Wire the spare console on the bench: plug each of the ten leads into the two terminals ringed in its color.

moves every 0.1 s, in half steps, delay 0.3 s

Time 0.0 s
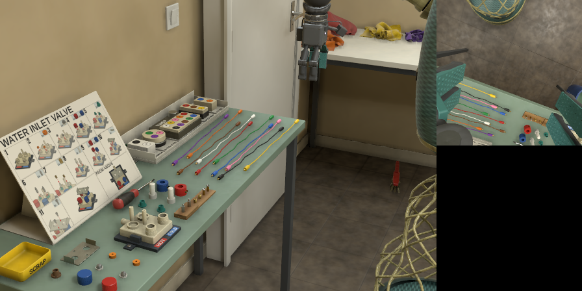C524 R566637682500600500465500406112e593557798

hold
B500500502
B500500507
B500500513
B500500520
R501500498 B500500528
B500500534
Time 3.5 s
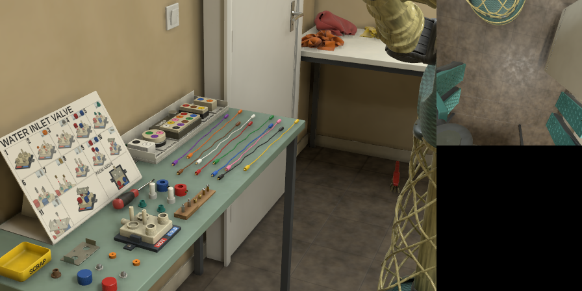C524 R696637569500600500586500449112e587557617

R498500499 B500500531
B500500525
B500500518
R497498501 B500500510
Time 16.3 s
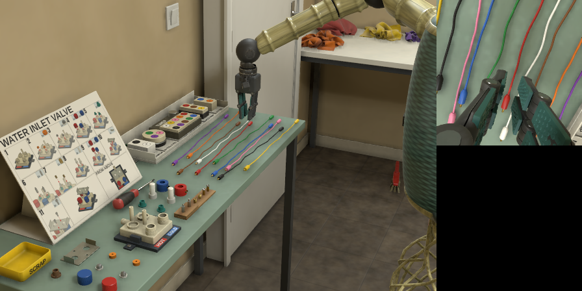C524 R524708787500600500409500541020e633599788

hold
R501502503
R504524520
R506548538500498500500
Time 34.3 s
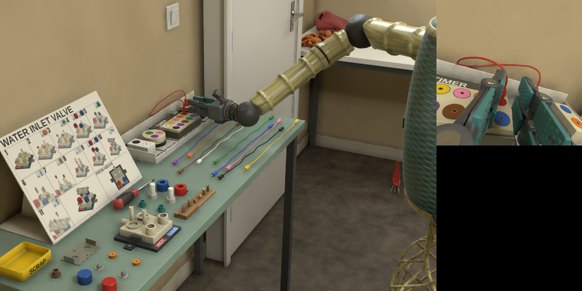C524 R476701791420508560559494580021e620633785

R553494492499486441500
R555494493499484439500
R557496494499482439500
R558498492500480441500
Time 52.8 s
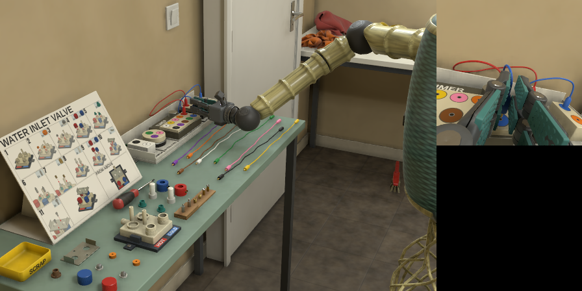C524 R477702791421501561561501579010e621638785

R501532496496500494500
R501530496
R501522496497500495500
R501514498499500497500
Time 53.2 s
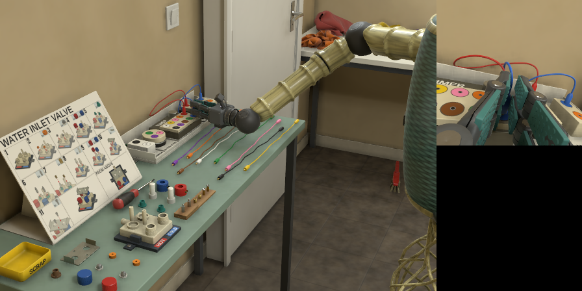C524 R477704791421501562562501579010e620639784

R501504498500500500500
R501502498
R501500498
hold
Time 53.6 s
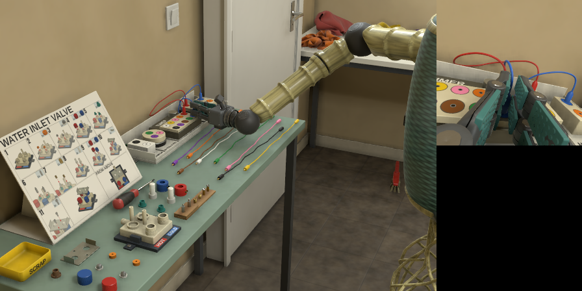C524 R477705791422502562562500578010e620640784

hold
R501500498500500500510
hold
hold
hold
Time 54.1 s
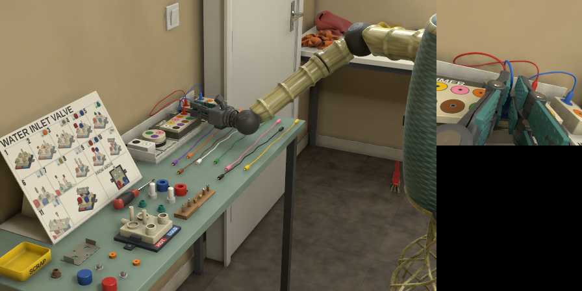C524 R477705791422502562562500578010e620639784

hold
hold
R525494481501498496500
R549488468502498488500
R553486480504494470500
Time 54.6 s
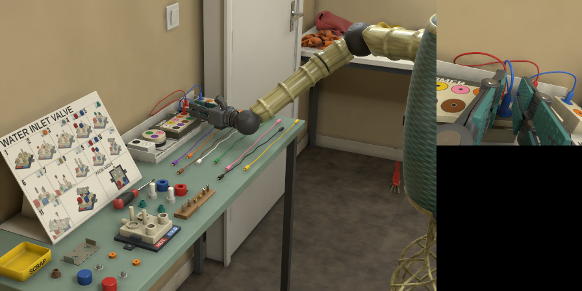C524 R477705791422502562562500578020e620639784

R541490503507488452500
R530494518511486442500
R524496523509486442500
R522494524509486442500
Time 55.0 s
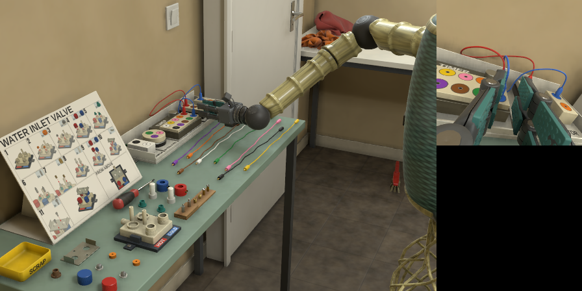C524 R485704787421509560560493580020e626634787

R522492524509486442500
R523494527509486442500
R523496527507484441500
R525496527507480441500
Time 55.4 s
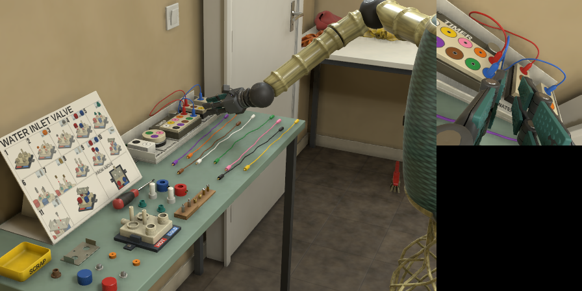C524 R491703792425538554542464584020e632617790

R525496525506476443500
R525498527503474446500
R523498527502474450500e451414452
R521498526499474458500
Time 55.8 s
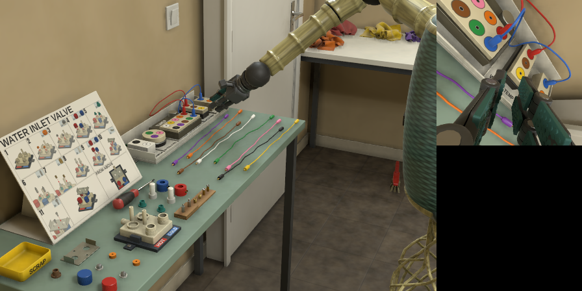C524 R497702798441566547507446584020e628596786

R520500523497474463500
R518500523496472467500
R517504518494470468500e513518513
R520506517490470472500e538554538
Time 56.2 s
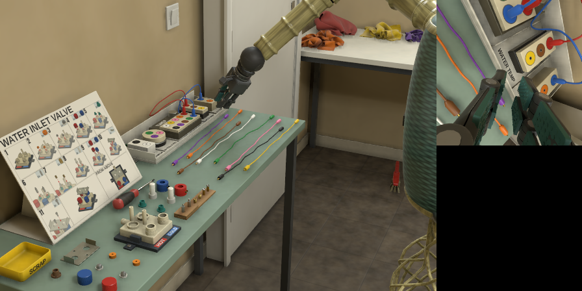C524 R502702804458582538473449581020e619578778

R521508520490468472500e548578547
R523508525489462471500e536578539
R527510528485456468500e513564523
R527512528484454465500
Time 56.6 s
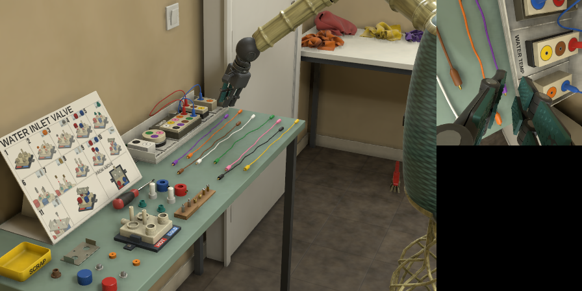C524 R505703808468591527449460576020e621581779

R525514525483456467500
R523522525486462472500
R520528521488470479500
R513518513494484487500
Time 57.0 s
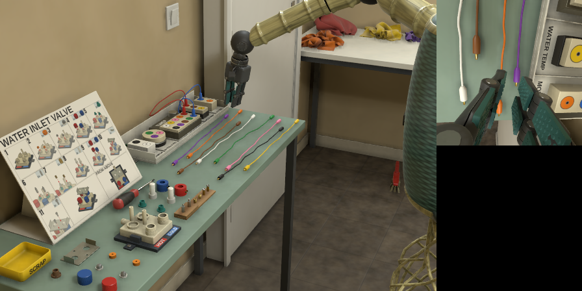C524 R511705814488599508418486555020e625595785

hold
hold
R501496498502500501500
R501504503
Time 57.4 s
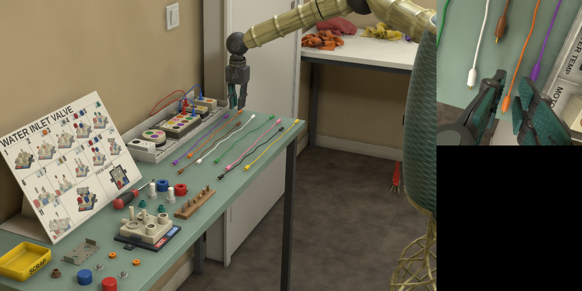C524 R515710818500600499409501541020e619603784

R504522520
R504538533502498501500
R503542524
R501536509
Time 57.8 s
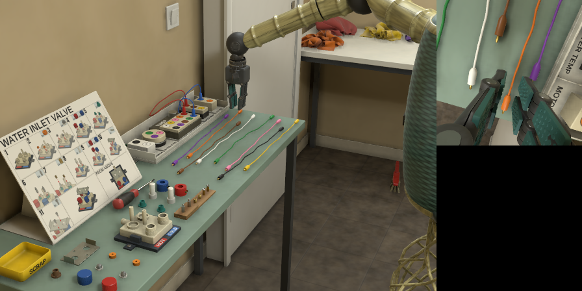C524 R515711819500600499409500541020e619603784

R500518500
hold
hold
R501498498
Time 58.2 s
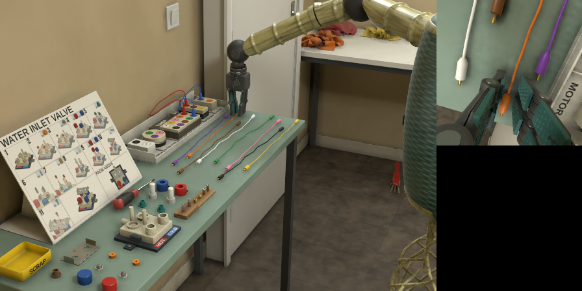C524 R516719824500600500408500540020e617609784

R501498498500500500480
hold
hold
hold
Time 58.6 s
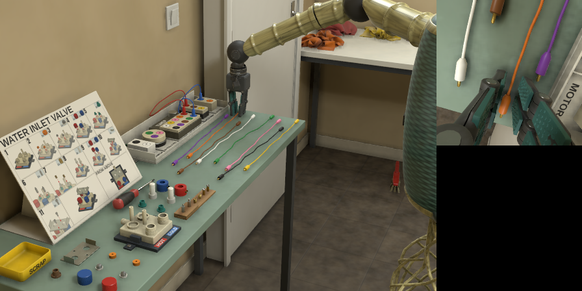C524 R516719823500600500408500540020e617610784

R498492499502502501500
R496464499503506505500
R494436500507514511500
R489434501513528519500
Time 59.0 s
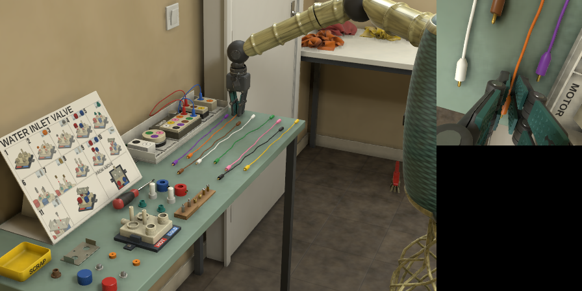C524 R516719823500600500408500540010e617609784

R485450501517540527500
R482466503518544529500
R482472504519546532500
R484474505519546532500
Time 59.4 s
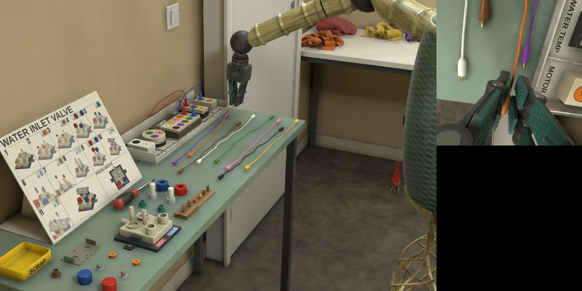C524 R514708824490599508416487553010e623602785

R484474503517546533500e499444485
R483476501514544534500e491450482
R483478501512540533500e501472492
R483484501509538537500e523512512
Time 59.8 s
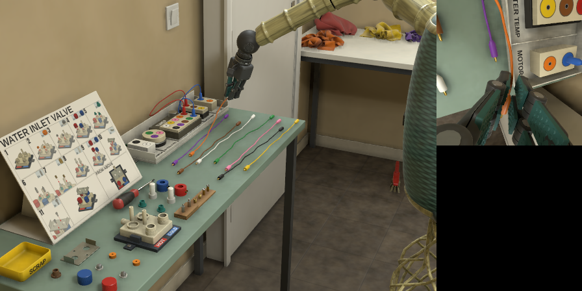C524 R510702825474592528444462574010e628591785

R484484503508538540500e533532521
R484488503506536546500e533538521
R483488501505534548500e531544521
R482490496504530552500
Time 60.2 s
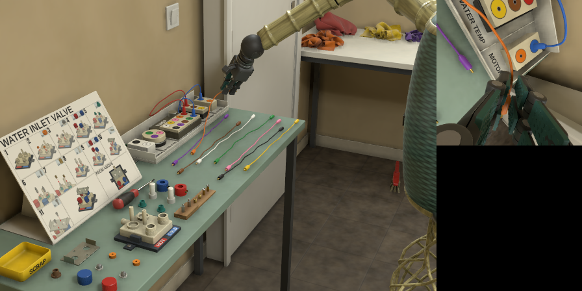C524 R506698826462581544480446582010e629586784

R484492499501528553500
R485496501500524557500
R484498499500520559500
R484500499500518559500
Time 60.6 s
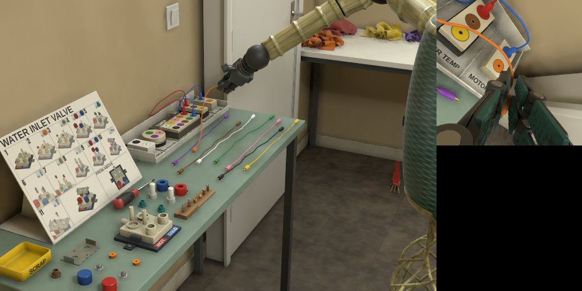C524 R503696826450566556515443581010e635596789

R485500499498516558500
R485502499498516558500
R485504501500516559500
R482506504500514559500
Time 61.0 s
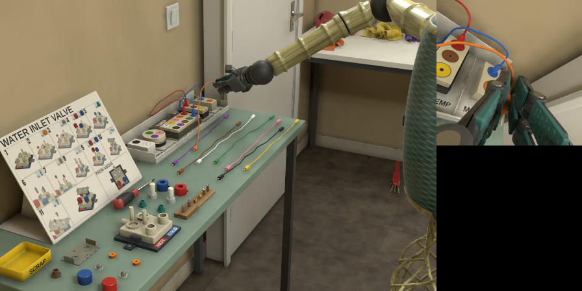C524 R499695826436540565552461576010e641612792

R479510508500514557500
R476514515502508545500
R474518521506502527500
R484514518504498512500
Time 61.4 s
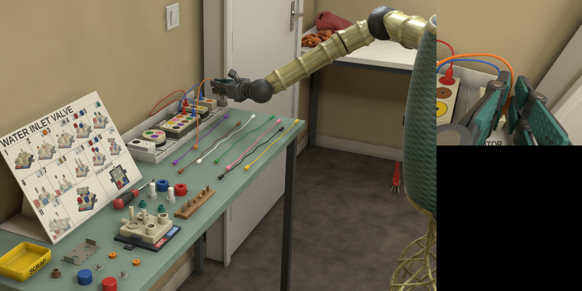C524 R495696826432513572571489570010e640627792

hold
hold
hold
hold
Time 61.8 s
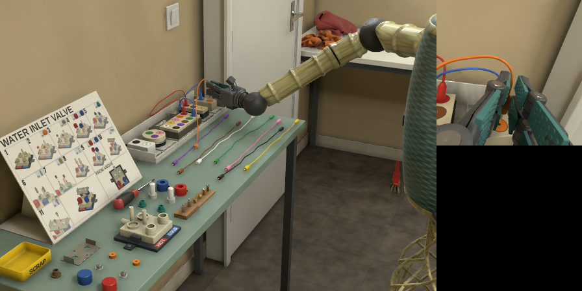C524 R491699830431499573573500569010e634637790

hold
hold
hold
hold
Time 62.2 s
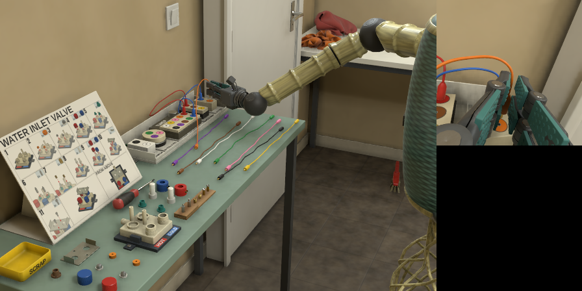C524 R491699830431499573573500569010e634637790

hold
hold
hold
hold
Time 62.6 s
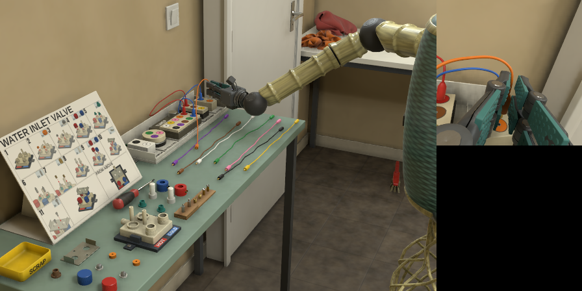C524 R491699830432499573573500568010e634637790

R498508499
R497516501500502500500
R497518501
R498514499
